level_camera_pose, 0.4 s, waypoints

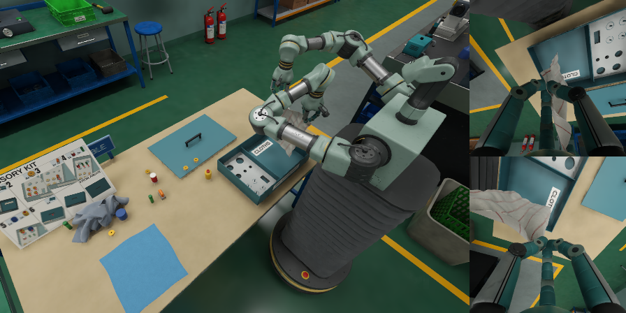R 250 692 974, 0 100 0, -59 0 80, 0, tips 0 -8 148, 2 4 145, -7 3 148. L 372 724 844, 6 99 10, -59 11 -80, 0, tips 0 6 148, 8 -4 148, -5 -6 148. Base. Camera 1062, 4 77 64, 100 -5 0
R562673493500600500441500580000t500500500i500500500m500500500 L593681461506599510441511420000t500500500i500500500m500500500 B500500500

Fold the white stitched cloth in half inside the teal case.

R561675494500600500439500579046t500533476i469480469m538479463 L593676461500600502453502412047t500468476i462520463m536524464
